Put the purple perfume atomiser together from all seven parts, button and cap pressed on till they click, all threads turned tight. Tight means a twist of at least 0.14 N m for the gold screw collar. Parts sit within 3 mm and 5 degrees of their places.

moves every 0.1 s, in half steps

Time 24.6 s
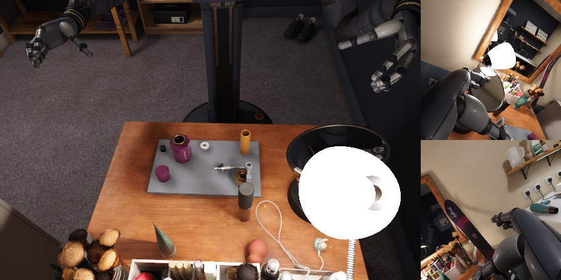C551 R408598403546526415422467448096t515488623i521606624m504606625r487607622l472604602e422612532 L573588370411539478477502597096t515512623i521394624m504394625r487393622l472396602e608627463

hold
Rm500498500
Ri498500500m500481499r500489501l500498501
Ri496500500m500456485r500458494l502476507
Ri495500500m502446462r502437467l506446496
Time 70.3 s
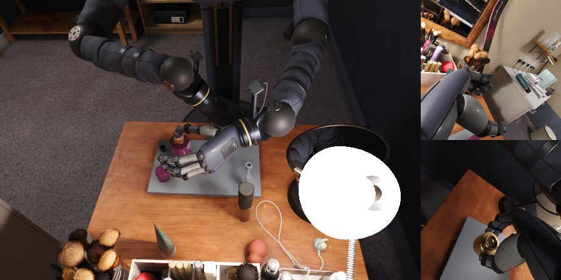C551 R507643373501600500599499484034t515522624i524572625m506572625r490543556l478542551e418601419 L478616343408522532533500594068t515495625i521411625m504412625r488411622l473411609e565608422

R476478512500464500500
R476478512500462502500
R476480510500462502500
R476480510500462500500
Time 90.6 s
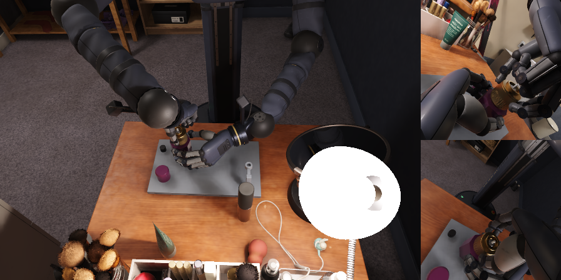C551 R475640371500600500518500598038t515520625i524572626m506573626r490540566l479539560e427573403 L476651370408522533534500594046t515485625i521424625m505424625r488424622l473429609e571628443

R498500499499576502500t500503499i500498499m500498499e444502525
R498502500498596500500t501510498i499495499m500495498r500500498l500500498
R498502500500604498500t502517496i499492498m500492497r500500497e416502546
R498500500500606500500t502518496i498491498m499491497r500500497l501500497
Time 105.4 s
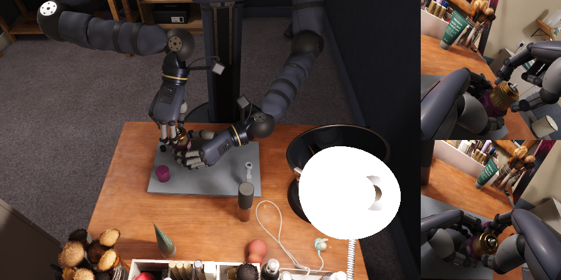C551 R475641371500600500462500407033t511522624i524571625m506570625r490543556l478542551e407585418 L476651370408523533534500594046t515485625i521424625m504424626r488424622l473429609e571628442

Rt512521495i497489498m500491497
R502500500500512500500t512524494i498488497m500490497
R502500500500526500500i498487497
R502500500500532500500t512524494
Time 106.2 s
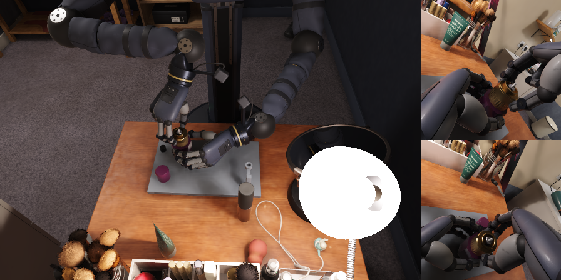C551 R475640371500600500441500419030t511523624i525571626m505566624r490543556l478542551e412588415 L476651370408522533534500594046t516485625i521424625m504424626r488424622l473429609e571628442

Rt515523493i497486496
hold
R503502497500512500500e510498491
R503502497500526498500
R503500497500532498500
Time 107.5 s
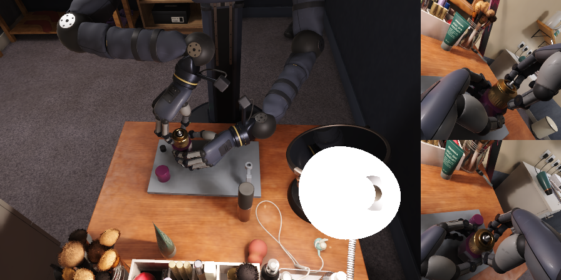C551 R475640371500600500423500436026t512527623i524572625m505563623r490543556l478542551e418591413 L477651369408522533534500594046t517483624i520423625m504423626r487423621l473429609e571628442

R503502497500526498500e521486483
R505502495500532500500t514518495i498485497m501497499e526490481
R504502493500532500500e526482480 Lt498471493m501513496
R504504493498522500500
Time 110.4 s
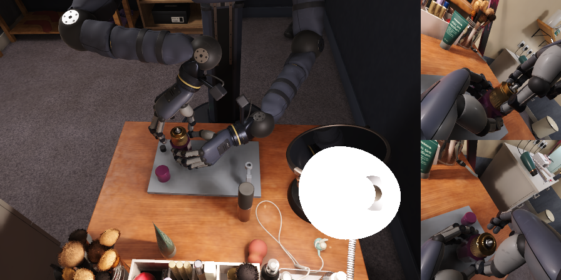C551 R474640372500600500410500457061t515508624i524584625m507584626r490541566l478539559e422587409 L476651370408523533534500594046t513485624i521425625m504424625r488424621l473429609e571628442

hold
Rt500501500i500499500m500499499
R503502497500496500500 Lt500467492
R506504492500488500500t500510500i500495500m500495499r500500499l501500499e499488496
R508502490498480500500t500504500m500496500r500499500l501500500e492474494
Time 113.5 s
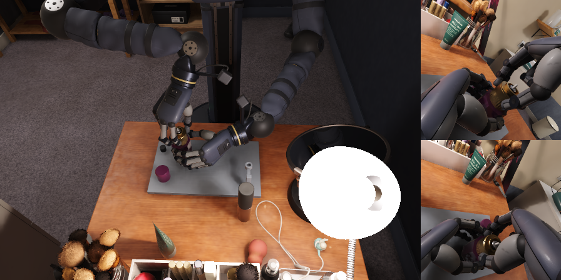C551 R477641370500600500442500419032t515521624i524565625m506572625r490540562l479540556e414580411 L476651370408523533534500594046t515486625i521425625m504424625r488424621l473429609e571628443

Rt501523494i498487496r500500497l500500498
Rt502524494i498486496m500488497r500500497l500500498
Rl500500498
Rr500501497l500501498
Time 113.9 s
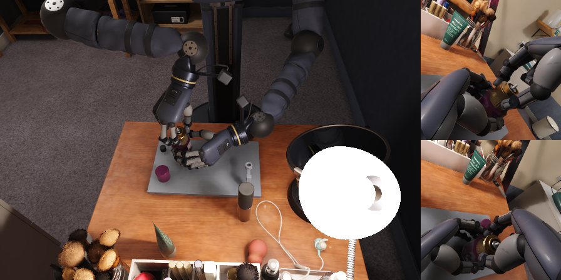C551 R477641370500600500442500419032t515521624i524565626m506571625r490540559l479540553e414580411 L476651370408523533534500594046t515486625i521425625m504424625r488424621l473429609e571628443

hold
R500500500500502500500
R498500500500512498500t501525493m500489496r500501499l500501499e509496494
R498500500500522498500
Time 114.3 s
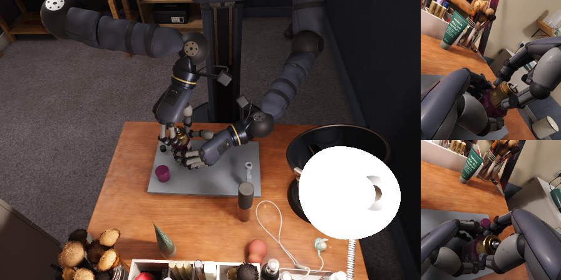C551 R476641370500600500438500421032t515521624i524564625m506571625r490541557l478541552e415580410 L476651370408523533534500594046t515486625i521425625m504424625r488424621l473429609e571628443

R498500500500526500500
R498500500500526502500t504526493m499487496r499501499
Rt506530491i497485495m499485495
R498500500t508533489i497484494m499483493r500502499
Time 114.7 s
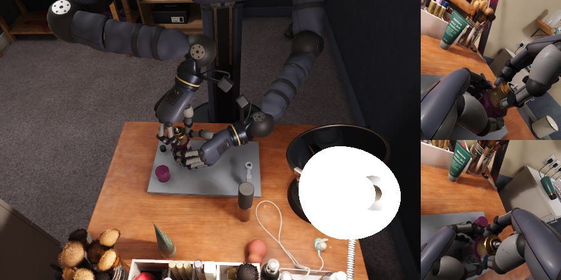C551 R476641369500600500427500432031t511521624i525563625m507572625r490542556l478542551e418581409 L476651370408523533534500594046t515486624i521425625m504424625r488424621l473429609e571628443

R498500500500502500500t510534488i497484494l500500499
hold
L502500500500498500500
hold
Rt511534488i496484494m498482493
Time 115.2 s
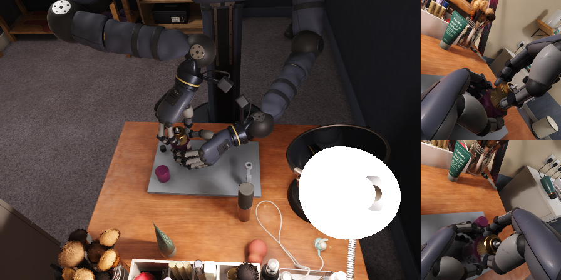C551 R476641369500600500426500432031t511522624i525563625m508572625r490543556l478541551e419581409 L476651370408523533534500594046t515486624i521425625m504424625r488424621l473429609e571628443

Rt508525493i497488496m498487496 L502500500t502476496i499512498m500508498r500503500
Rt502507499i499497499m500496499 Lt501493500i500504500m500502500r500501500
Rt494497500i501502500m501501500 Lt500501500i500499500m500499500r500499500l500499500
Rt494496500i501503500m501503500 Lt500502500i500498500m500498500r500497500l500497500
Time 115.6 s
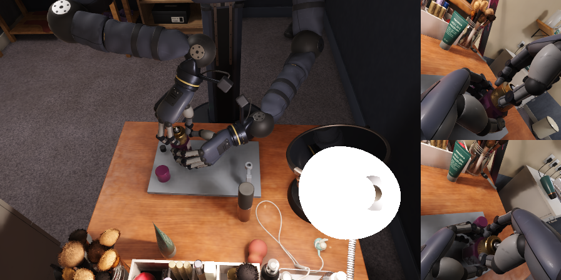C551 R476641369500600500426500433032t515521624i524564625m508572625r490543556l478541551e418581409 L476651370408523533533500594050t515488625i521424626m504424626r488423621l473428609e571628443

Rt496496500i501504500m500504500 Lt500502500i500496500m500496500r500496500l500496500
Rt498496500i500506500m500505500 Lt500503500i500496500m500495500r500495500l500494500
Rt501493500i500513500m499507500r500499502l500499501 Lt500503500i500495500m500495500r500495500l500488500
Rt502495500i499511500m499504500r500498506l501498505 Lt500501500i500496500l500490500
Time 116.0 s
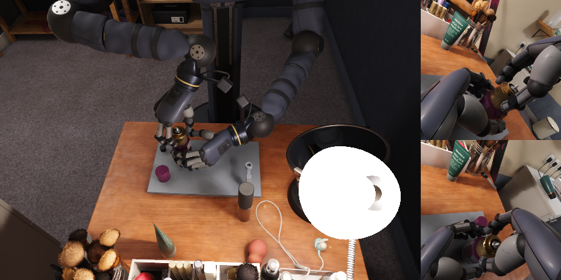C551 R476641369500600500426500433047t513514624i525574625m507579625r490543557l478541551e418581409 L476651370408523532533500594058t515491625i521419626m504418626r488417621l472417610e571628443

Rt502499500m499500500r500498504l501499504 Lm500498500
Rt502501500r500498506l501499506 Lt500499500
R500496500t501499500i500503500m500501500r500499505 L504498499t500501500i500497500m500497500r500497500l500498500
R500482500l500499504 L517492494
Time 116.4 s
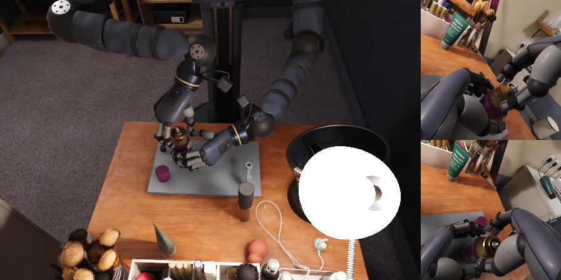C551 R476640370500600500426500433051t515513624i524580625m507580625r490540564l479539558e418581409 L477651370408523533533500594061t515491625i522416626m504415626r488415621l472413609e571628443

R500466500l500500502 L530488489l500498500
R500460500r500500501 L542484486
R502458500t501496500i499505500m500505500e496466493 L544480486t500506500i499494500m500494500r500494500l501496499
R500464500t501492500i499509500m500509500e496462493 L538484487t500514500i499486500m500486500r500487500l500489496
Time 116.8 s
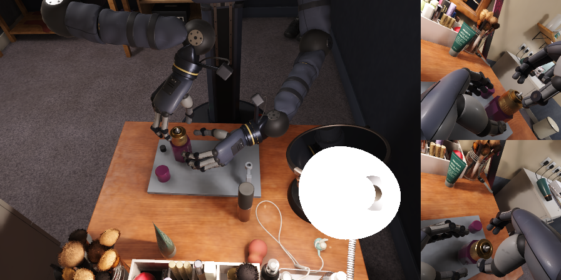C551 R476631369500600499426500433058t515510624i524584625m507583625r490540566l479539559e418577408 L485647367408523532533500594070t515495625i521411626m504411626r488410621l473409609e577627442

R500472502e499470494 L528488489
R500486502i500504500 L515494494t500507499r500493500
R500496500t500498500 L504498499
hold
hold
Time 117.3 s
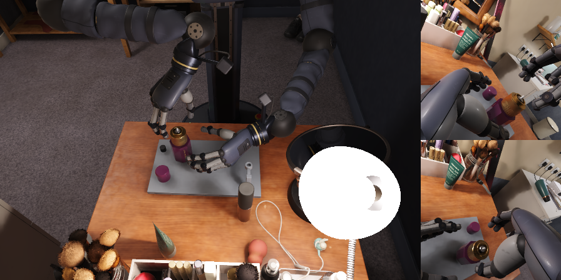C551 R476629370500600500426500433070t515504624i523589625m507589625r490540566l479539559e418573407 L488646366408523532533500594090t515505624i521400626m504401626r488400622l472402605e579626442

hold
Rt500498501i499503501m499493499
Rt500493501i497509501m498474489
Rt500488499i494513499m499462471
Rt500487498i493511498m500465459
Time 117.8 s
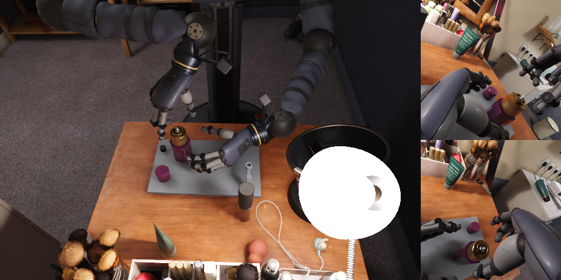C551 R476629370500600500426500433068t515495624i519601625m504555604r490540566l479539559e418573407 L488646366408523532533500594090t515505624i521400626m504401626r488400622l472402605e579626442

Rm503482467
Ri498503499
Rm500498493
Rm500500495
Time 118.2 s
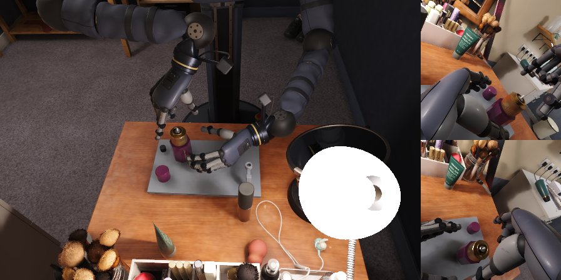C551 R476629370500600500426500433072t515488623i516606624m506543578r490540566l479539559e418573407 L488646366408523532533500594090t515505624i521400626m504401626r488400622l472401605e579626442

Rm500500496
Lt520488502i501493497m500496500r500499500
Lt549461494i503479491m500485498r499490498l499496498
Lt556433476i504468482m500461488r498481495l496491495
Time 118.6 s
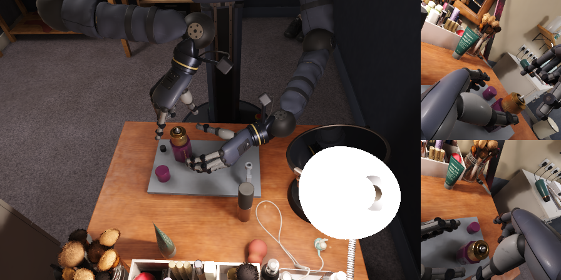C551 R476629370500600500426500433072t515488623i516606624m506543575r490540566l479539559e418573407 L488646366408523532533500594080t553482623i523386620m504389625r487394621l472399604e579626442

Lt532418458i505465475m500454479r496463482l491482487
Lt497430457m500470483r496470483l490483485
Lt480458474m500486488r497480485
Lt485483491i500499499m500494494r499493493l496492491
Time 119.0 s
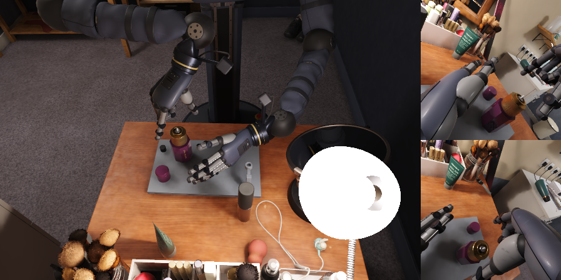C551 R476629370500600500426500433072t515488623i516606624m506543575r490540566l479539559e418573407 L488646366408523532533500594034t563401577i527357598m504349604r483359602l462383592e579626442

Lt497501502i496513512m500506506r500499499l498496496
Lt495514510i490543528m499546523r500523514l500508506
Lt485528512i491573527m500592506r504574515l506546516
Lt472538505i496574513m502592465r507595478l514575494
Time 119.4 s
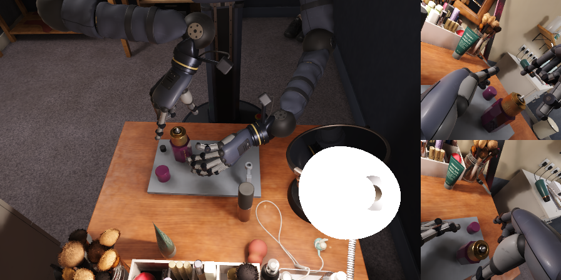C551 R476629370500600500426500433072t515488623i516606624m506543575r490540566l479539559e418573407 L488646366408523532533500594000t554413590i516414629m503424621r485413619l463413605e579626442

Lt467539492i500550500m503555449r506570452l515564465
Lt472541492i501521497l518528457
Lt473540492i500510498
Lt474541490i500508498r500501493l500500492
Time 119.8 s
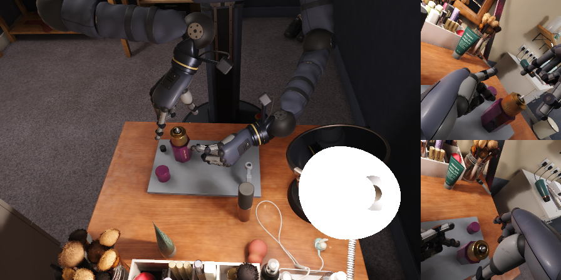C551 R476629370500600500426500433072t515488623i516606624m506543575r490540566l479539559e418573407 L488646366408523532533500594000t552413591i515439628m506456575r490461570l478461561e579626442

R498502500500498498500t500504501i500495501 L500498500500500498500t473542490i499507498r500499495l500500497
R491508504494494493500t500511502i500488502 L500492502494500491500t475541491i498507498
R481516508489488488500t500512501i500487501 L503486503488500482500
R472524513484482483500t500512500i500487500 L503480505484502475500t489532495i498503499
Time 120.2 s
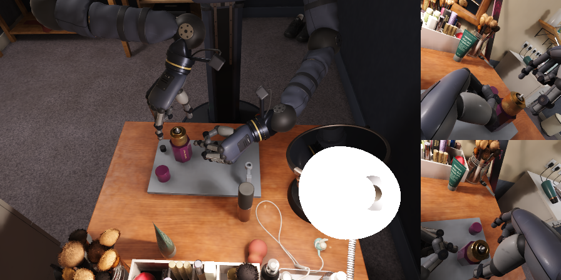C551 R474631370506600494431500428053t515500625i516592625m506543575r490540566l479539559e412573410 L489645366411533531534503594000t531448582i517451625m506456575r490460566l478461559e583625441

R468528514481480482500t500510500i500488500 L502476508481502472500t493512500i497499500
R468528514481480480500t500511500i500487500 L502478510479502472500t495505499i498500500
R469530516482480477500t500512500i500488500 L502478508479502472500t498502499i498501499
R467530516484478475500t500510500i500488500 L502476508479500470500t498501498i499501499
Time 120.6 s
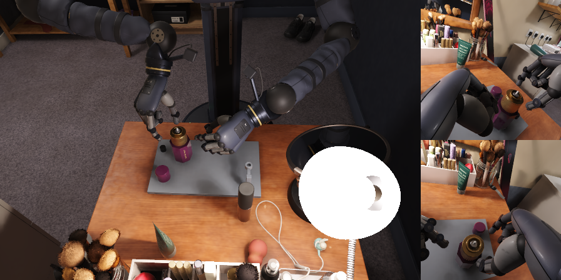C551 R467638373524596483443500418031t515513625i516576625m506543575r490540566l479539559e397576424 L490640368421556525536510593000t524456581i517451625m506456575r490460566l478461559e592618436

R466530514484478475500t500509500i500495500 L502476508477500471500
R466530512486478475500t500509500i500495500 L502478510477502472500t498500500
R468530512486478475500t500502499i500495499 L502478510477502472500
R466530512488480474500t501513497i501482496m500500497r500500498l500500498 L502480508477502471500i499500500
